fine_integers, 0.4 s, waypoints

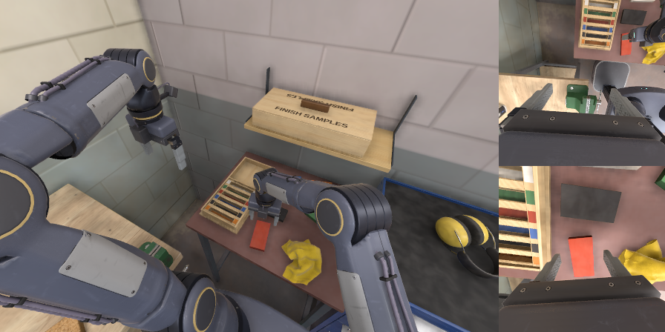R 436 194 75, 0 0 -100, 21 -98 0, 81. L 291 434 409, 0 0 -100, 0 -100 0, 110. Base. Camera 44 42 776, 62 34 -70, 48 -88 0
43646,19406,7465,31215,3394,-58,8100,29121,43382,40866,31399,3,-29,11000,0,0,0

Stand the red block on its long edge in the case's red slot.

43662,19593,6147,31255,3391,-14,8100,29150,43365,40862,31405,6,-24,11000,1,5,1
